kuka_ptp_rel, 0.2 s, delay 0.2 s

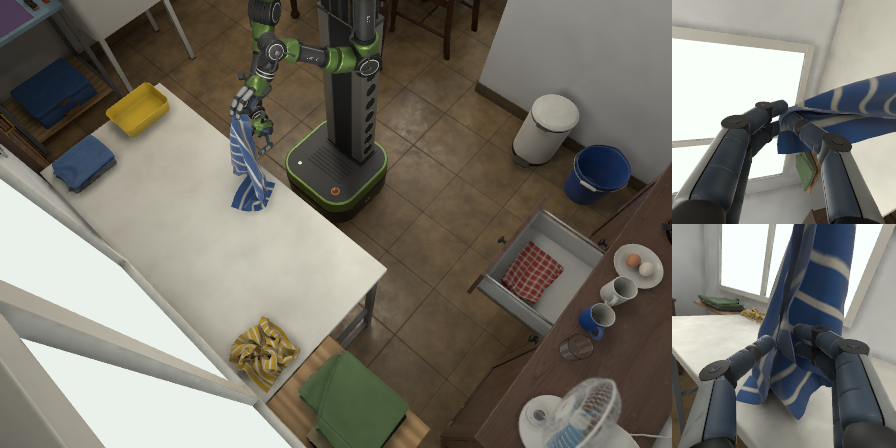R joints -22 2 49 111 -57 -61, 496 77 397, 80 58 12, 53 -79 30, 21, tips 0 -19 145, 12 18 146, -12 18 146. L joints -29 -9 132 -19 -91 28, 531 102 659, 97 9 -24, -24 -2 -97, 0, tips 0 6 146, 12 -4 148, -12 -1 146. Torso joints 842. Base. Camera 971 995 1827, -29 -31 -91, -68 73 -3

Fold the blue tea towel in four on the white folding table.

R: PTP_REL {A1 0.77, A2 -0.48, A3 0.45, A4 -0.60, A5 -0.57, A6 0.23}
R: GRIP(12.9)
